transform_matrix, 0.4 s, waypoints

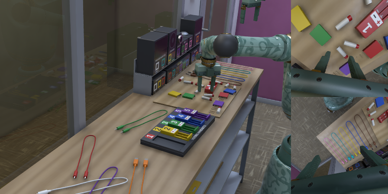R 480 -185 1109, 0 0 -100, 19 98 0, 110. L 437 293 864, 0 0 -100, -65 -76 0, 50. Base. Camera -379 1810 1555, 56 -73 -40, -78 -62 4
right matrix: -0.982 0.187 -0.002 0.480 0.187 0.982 0.002 -0.185 0.003 0.001 -1.000 1.109; gripper: 0.110
left matrix: 0.756 -0.655 -0.004 0.437 -0.655 -0.756 0.003 0.293 -0.005 0.001 -1.000 0.864; gripper: 0.050
base: 0.000 0.000 0.000

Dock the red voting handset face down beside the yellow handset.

right matrix: -0.982 0.187 -0.003 0.480 0.187 0.982 0.003 -0.185 0.003 0.002 -1.000 1.109
left matrix: 0.345 -0.939 -0.003 0.472 -0.939 -0.345 -0.007 0.179 0.006 0.005 -1.000 0.858
